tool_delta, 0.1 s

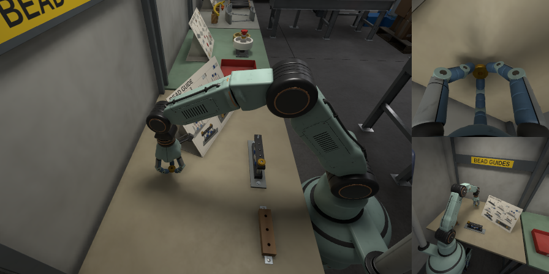R -134 632 460, -2 100 1, 8 1 -100, 24, tips 0 -20 147, 17 10 147, -17 10 146. Base. Camera 703, -1 71 70, 100 1 0

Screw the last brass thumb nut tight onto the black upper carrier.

R553502490500502499485t500509496i489492494m510495495 B500500500
